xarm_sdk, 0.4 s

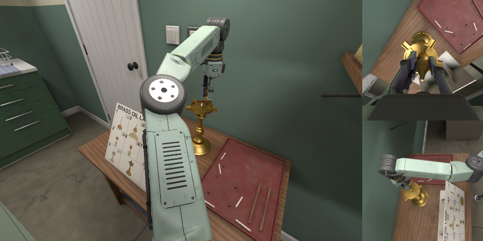R 805 231 321, 0 1 -100, -82 -58 -1, 28. Base. Camera 232 43 613, 70 40 -59, 50 -87 0
arm.set_servo_cartesian([804.7, 230.6, 321.1, -179.6, 0.1, -54.7])
arm.set_gripper_position(199)
base.move(0.0, 0.0, 0.0)

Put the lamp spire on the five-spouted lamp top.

arm.set_servo_cartesian([797.1, 252.6, 314.1, -179.6, 0.1, -54.7])
arm.set_gripper_position(0)
base.move(0.0, 0.1, 0.0)
